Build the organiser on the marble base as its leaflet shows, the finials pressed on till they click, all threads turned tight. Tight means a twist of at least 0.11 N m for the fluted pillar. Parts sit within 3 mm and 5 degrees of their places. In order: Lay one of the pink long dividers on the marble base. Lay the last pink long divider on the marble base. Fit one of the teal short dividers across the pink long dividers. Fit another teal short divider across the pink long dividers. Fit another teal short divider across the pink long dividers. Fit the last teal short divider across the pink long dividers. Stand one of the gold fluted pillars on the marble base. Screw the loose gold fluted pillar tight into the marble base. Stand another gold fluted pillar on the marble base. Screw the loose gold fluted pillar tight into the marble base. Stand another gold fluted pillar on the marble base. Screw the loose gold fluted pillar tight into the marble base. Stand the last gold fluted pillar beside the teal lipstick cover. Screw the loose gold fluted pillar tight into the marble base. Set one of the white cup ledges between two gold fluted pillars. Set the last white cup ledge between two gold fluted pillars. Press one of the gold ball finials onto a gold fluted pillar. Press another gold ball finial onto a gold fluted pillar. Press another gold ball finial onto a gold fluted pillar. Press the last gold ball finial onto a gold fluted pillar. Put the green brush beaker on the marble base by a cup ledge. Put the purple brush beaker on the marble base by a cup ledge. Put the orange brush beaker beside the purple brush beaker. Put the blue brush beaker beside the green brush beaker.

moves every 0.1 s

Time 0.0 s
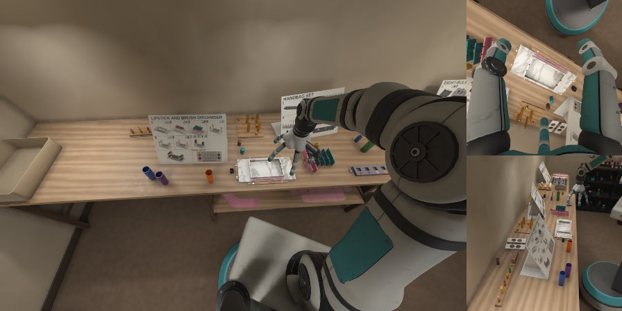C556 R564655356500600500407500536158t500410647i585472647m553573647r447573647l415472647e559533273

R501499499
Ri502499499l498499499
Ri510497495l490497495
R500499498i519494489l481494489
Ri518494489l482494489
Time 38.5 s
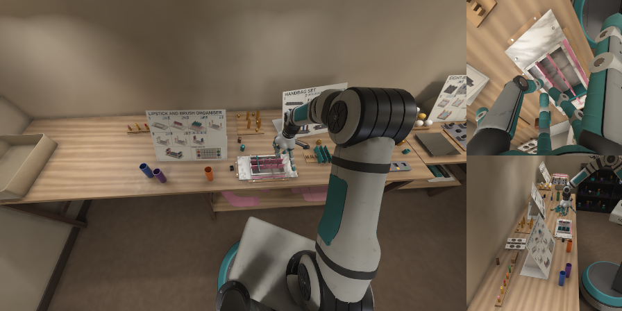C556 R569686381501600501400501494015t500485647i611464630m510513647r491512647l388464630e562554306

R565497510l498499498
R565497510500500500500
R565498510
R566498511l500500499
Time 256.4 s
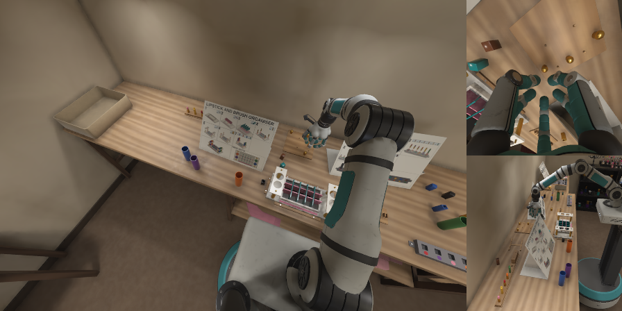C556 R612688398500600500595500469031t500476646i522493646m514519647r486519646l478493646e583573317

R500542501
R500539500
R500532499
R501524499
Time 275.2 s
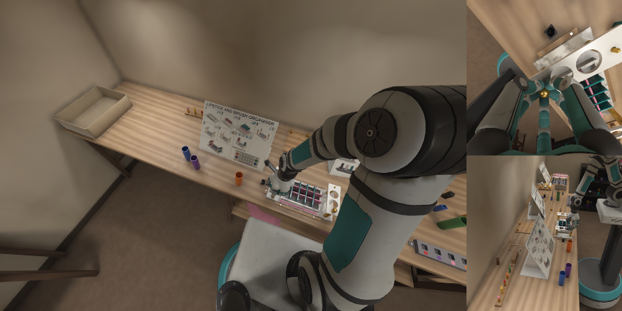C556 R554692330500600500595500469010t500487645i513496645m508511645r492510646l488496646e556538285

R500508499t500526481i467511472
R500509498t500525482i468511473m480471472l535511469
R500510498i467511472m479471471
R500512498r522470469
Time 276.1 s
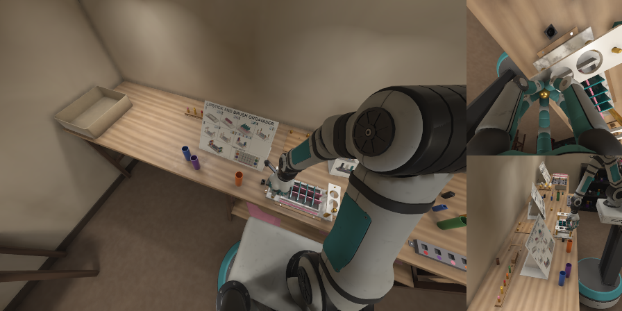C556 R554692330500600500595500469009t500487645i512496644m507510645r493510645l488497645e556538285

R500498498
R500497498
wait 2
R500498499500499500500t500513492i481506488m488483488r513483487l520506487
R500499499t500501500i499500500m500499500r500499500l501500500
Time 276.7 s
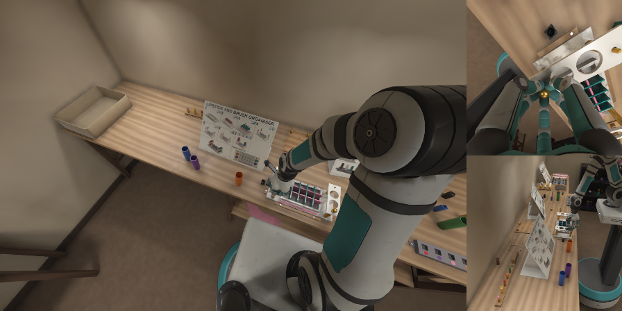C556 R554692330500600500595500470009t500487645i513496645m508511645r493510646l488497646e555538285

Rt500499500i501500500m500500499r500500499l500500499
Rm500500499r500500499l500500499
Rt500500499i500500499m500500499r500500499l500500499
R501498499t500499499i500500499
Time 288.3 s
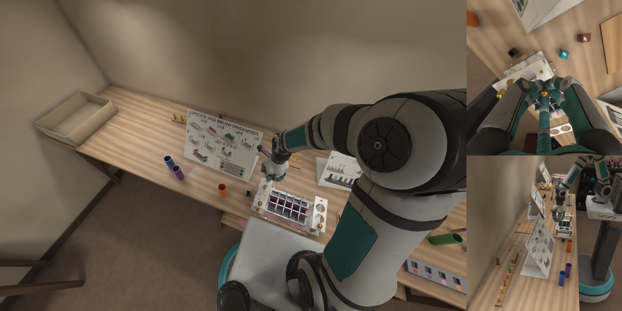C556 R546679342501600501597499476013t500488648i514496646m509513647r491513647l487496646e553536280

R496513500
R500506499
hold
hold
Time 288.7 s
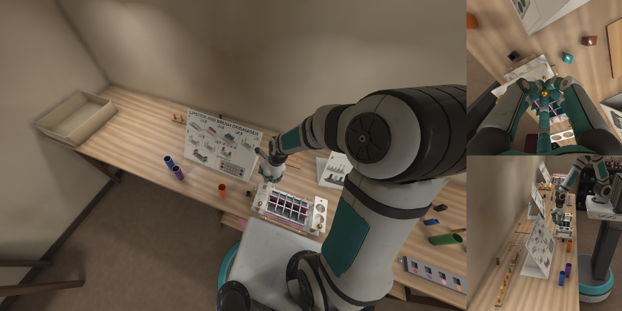C556 R544683342500600500597500476013t500488647i514496646m509513647r491513647l486496646e552537283

hold
hold
hold
R501499500
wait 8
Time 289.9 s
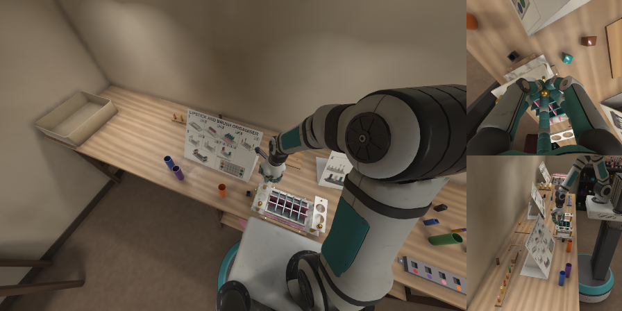C556 R545683343500600500597500476013t500488647i514496646m509513647r491513647l486496646e552537283

R499507498
R498514498i494505496r505490494l508503496
R499514499
R500509499
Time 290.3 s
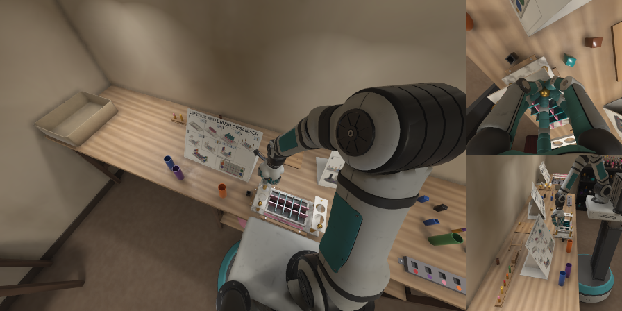C556 R544688342500600500597500476013t500488647i514496646m509513647r491513647l486496647e551539287

R500507498
R500506498
hold
hold
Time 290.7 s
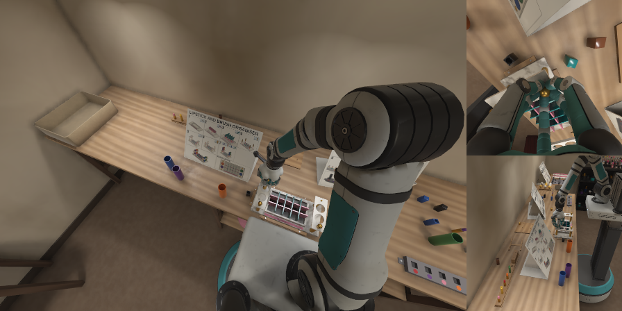C556 R544690342500600500597500476013t500488647i514496646m509513647r490513647l486496647e551541289

hold
R501502499t500515491i484507490m487482487r512482487l517507489
R501505499t500524484i473510479m480472475r519473476l529511478
R500505499t500529478i467512471m477467466r523468467l535513469
R500506498
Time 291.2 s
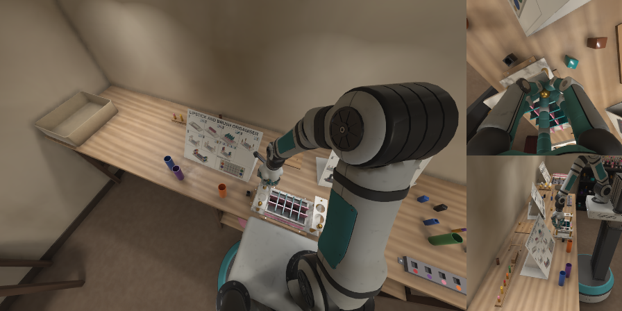C556 R544691343500600500597500476011t500489646i512497645m508512646r491512646l488496646e551541290

R501508498
R501510498i469511473
R501511498i467510472m478468468r522469469l534511470
R501513498
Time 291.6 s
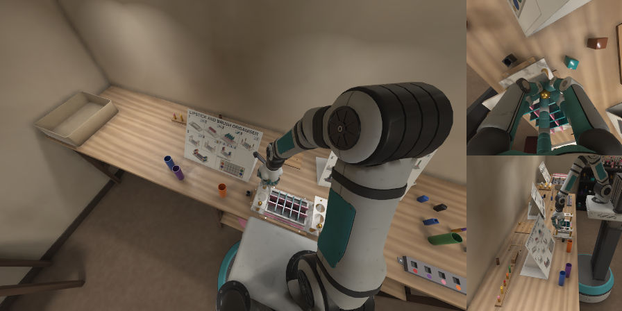C556 R544692343500600501597500476009t500490646i512497644m508512646r492512645l489497645e551542292

R501513498
hold
R501508498
R501504498
R501500498
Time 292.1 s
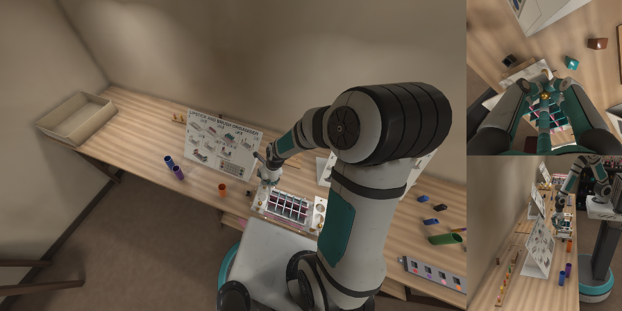C556 R544692343500600501597500476009t500491645i511497643m508511646r492512645l489496645e551542292

R501497497
R501496497
hold
hold
R501498498t500514491i482505489m487482487r512482487l519506487
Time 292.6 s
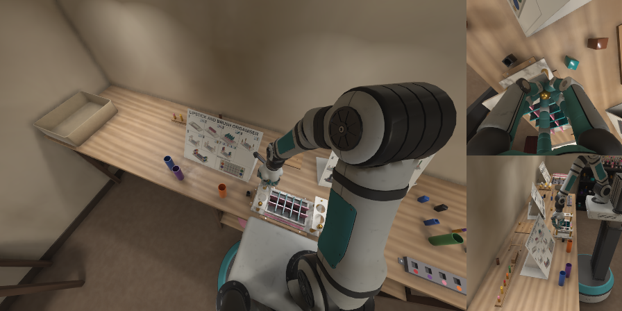C556 R544692342500600500597500476009t500490646i511497644m508511646r492512646l489496645e551541290

R500499499t500501500i499500500m500499500r500499500l501500500
Rt500499500i501500500m501500500r499500500l499500500
Rm500500499r500500499
Rt500500499m500500499r500500499l500500499
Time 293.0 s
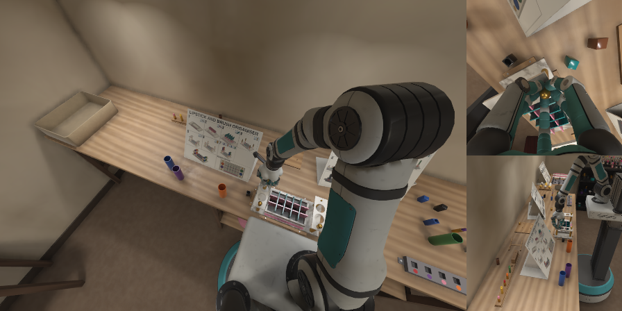C556 R544692343500600500597500476014t500488646i514497644m510513647r491514646l487496646e551542291

R500498499500499500500t500500499i500500499r500500499l500500499
R501490499t500495499i504499499m502503499r497503499l496499499
R501482499t500488500i510496501m505507499r494507500l490497500
R501478499t500487500i513495502m505507499r494507500l489496501
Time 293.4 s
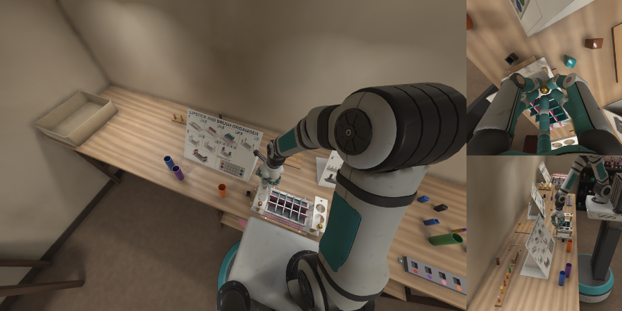C556 R544687343500600500597500477027t500480646i520495644m513518646r487519646l481494645e551540288

R500481498t500493501i508496503m503504501r496504501l493498502
R500489499i502499501m500501501r500500501l498500501
Ri498500501m499499501
Rt500501500i497501500l501500500
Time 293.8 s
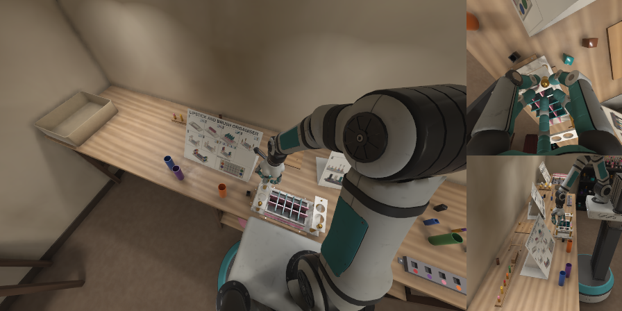C556 R544683343500600500597500477033t500475647i524492647m514520647r485520647l476493646e552538284

R501499499l501500500
R503498499
R510495501
R521493505
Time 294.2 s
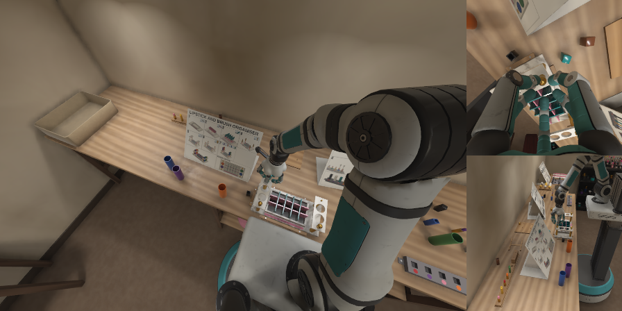C556 R546682343500600500597500477032t500476646i523493646m514520647r486520647l477493646e553537283

R536493515500498500500
R547495526
R551498536500498500500
R550500543500497500500
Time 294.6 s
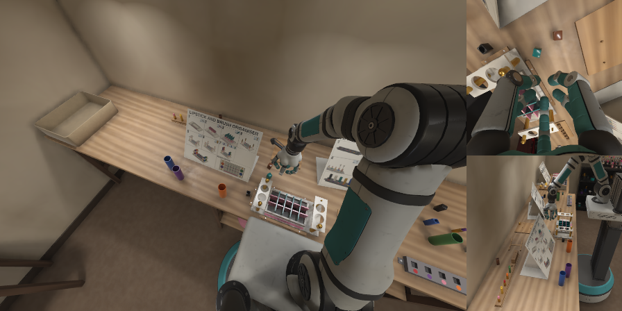C556 R563681354499600500598501480032t500476646i523493646m514519647r486520647l477493646e560540289

R546500549500497499500
R543499552500497499500
R540499554
R537499555501498500500
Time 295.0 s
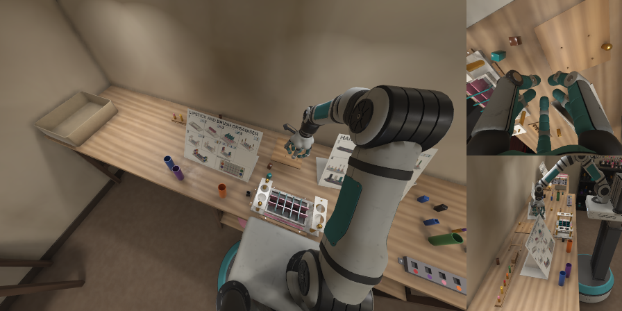C556 R584681380499600499599500484032t500476646i523493646m514520647r486520647l477493646e568550302

R534499556501497500500
R533499557501497499500
R529501554501497499500
R526503549
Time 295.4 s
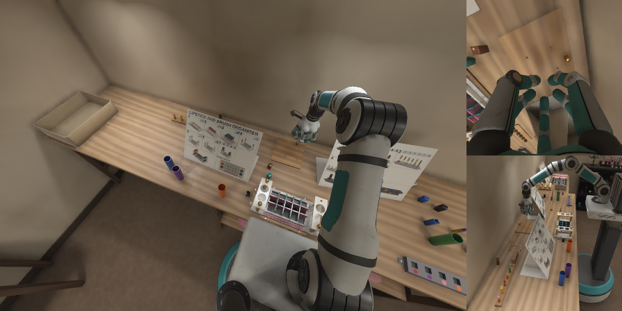C556 R597681404500600499599500488032t500476646i523493646m514520647r486520647l477493646e574567315

R521509543501498500500
R517518536501498500500
R512522523
R506521510
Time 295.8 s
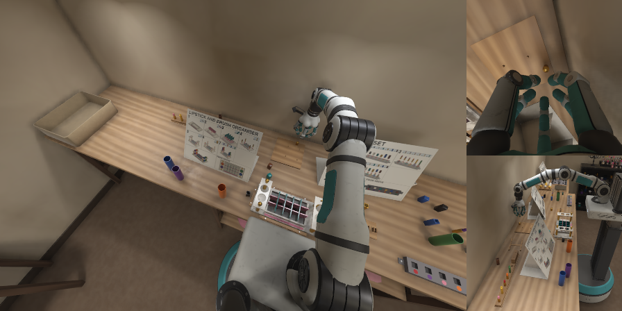C556 R603689417499600499600501490032t500476646i523493646m514520647r486520647l477493646e578588325

R502513502
R500505499
R500500499501499500500
hold
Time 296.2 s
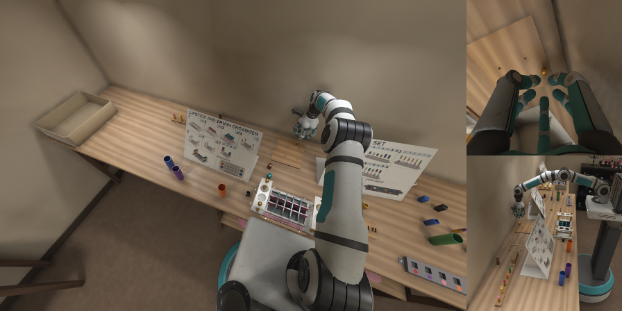C556 R603692417500600500600500491032t500476646i523493646m514520647r486520647l477493646e579591326

hold
R500513499
R500528500
R499536500500500499500
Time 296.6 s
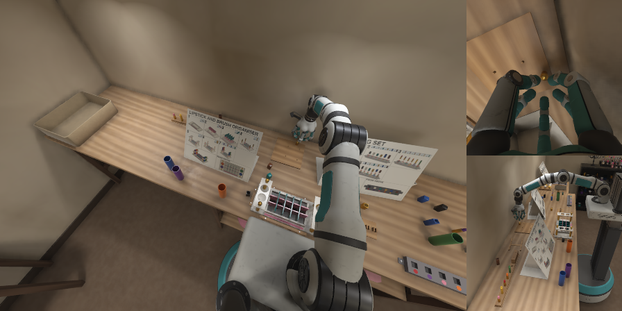C556 R603700418500600500600500491032t500476646i523493646m514520647r486520647l477493646e579595327

R500534500
R500528498
R501521498
R501511499
